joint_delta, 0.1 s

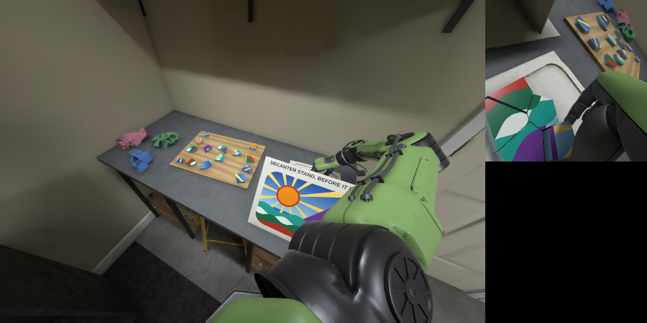R joints -56 87 50 57 46, 278 -673 43, 13 -14 -98, 74 67 0, 31, tips 15 16 125, 15 78 125, 7 45 63, -10 42 56. Torso joints 724. Base. Head -40 45. Camera 124 -72 663, 54 -44 -72, -64 -77 0

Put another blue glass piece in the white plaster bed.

R497501501503503485t501513499i501488499m500500500r500499500 E501500
